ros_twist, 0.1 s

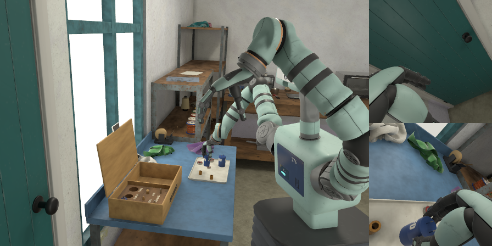R 242 -616 90, 0 -1 -100, 34 -94 1, 27, tips 13 18 105, 18 58 105, 4 58 105. L 466 288 568, 0 0 -100, -100 0 0, 81, tips 13 10 103, 18 -89 104, 3 -90 105. Base. Camera 683 955 758, -19 -94 -28, -98 19 3

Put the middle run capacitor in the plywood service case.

right_twist: {linear: {x: 0.066, y: 0.047, z: 0.148}, angular: {x: 0.08, y: -0.02, z: 0.26}}
right_gripper: {position: 0.012}
right_thumb: {thumb_x: 0.000, thumb_y: 0.020, thumb_z: -0.010}
right_index: {index_x: -0.004, index_y: -0.014, index_z: -0.003}
right_middle: {middle_x: 0.000, middle_y: 0.000, middle_z: 0.000}
left_twist: {linear: {x: -0.001, y: 0.004, z: -0.001}, angular: {x: 0.00, y: 0.00, z: 0.00}}
left_gripper: {position: 0.081}
left_thumb: {thumb_x: 0.000, thumb_y: 0.000, thumb_z: 0.000}
left_index: {index_x: 0.000, index_y: 0.000, index_z: 0.000}
left_middle: {middle_x: 0.000, middle_y: 0.000, middle_z: 0.000}
cmd_vel: {linear: {x: 0.000, y: 0.000}, angular: {z: 0.00}}
